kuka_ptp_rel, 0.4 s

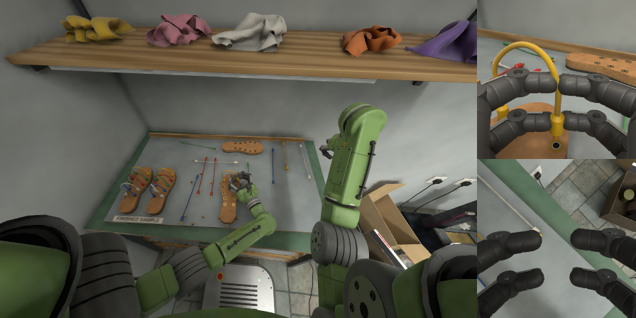R joints 12 -19 93 57 111 141 -120, 517 -352 249, 30 -30 -91, -70 -71 0, 21, tips 18 -18 131, 18 19 131, -18 19 131, -18 -19 131. L joints -52 -21 61 35 60 99 -15, 519 43 84, 86 51 -3, 51 -86 0, 0, tips 17 6 127, 18 -6 128, -18 -9 127, -18 11 129. Torso joints 707. Base. Camera 108 4 728, 62 4 -78, 6 -100 0

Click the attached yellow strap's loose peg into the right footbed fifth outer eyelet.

R: GRIP(20.7)
L: PTP_REL {A1 0.09, A2 1.88, A3 -2.03, A4 -1.25, A5 -0.55, A6 0.59, A7 1.79}
